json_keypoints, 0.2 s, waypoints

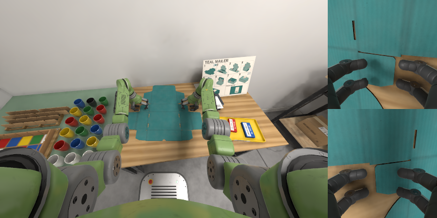R 613 -180 8, -1 31 -95, 0 95 31, 47, tips 18 -31 130, 18 31 131, -18 31 131, -18 -31 131. L 612 170 8, 0 -31 -95, 0 95 -31, 48, tips 19 33 130, 18 -32 131, -18 -32 131, -18 32 131. Base. Head 0 54. Camera 104 0 708, 58 0 -81, 0 -100 0
{"right": {"points": [613.8, -217.7, 122.3, 613.3, -212.1, -2.1, 613.1, -148.8, 18.6], "thumb": [18.4, -31.2, 130.3], "index": [18.4, 31.4, 130.6], "middle": [-18.4, 31.4, 130.6], "ring": [-18.4, -31.4, 130.6]}, "left": {"points": [611.9, 206.9, 122.3, 612.1, 202.1, -2.3, 612.4, 137.4, 18.8], "thumb": [18.5, 32.5, 130.1], "index": [18.4, -31.6, 130.5], "middle": [-18.4, -31.6, 130.5], "ring": [-18.4, 31.6, 130.5]}, "base": [0.0, 0.0, 0.000], "head": [0.002, 0.949]}

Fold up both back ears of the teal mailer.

{"right": {"points": [611.6, -214.4, 118.7, 611.6, -208.0, -5.6, 611.3, -145.1, 15.3], "thumb": [18.4, -31.4, 130.9], "index": [18.4, 31.6, 130.6], "middle": [-18.4, 31.6, 130.6], "ring": [-18.4, -31.6, 130.6]}, "left": {"points": [610.3, 201.3, 118.2, 610.4, 193.8, -6.2, 610.5, 130.4, 15.8], "thumb": [18.4, 31.2, 130.8], "index": [18.4, -31.6, 131.0], "middle": [-18.4, -31.6, 131.0], "ring": [-18.4, 31.6, 131.0]}, "base": [-0.1, 0.5, -0.001], "head": [0.016, 0.948]}
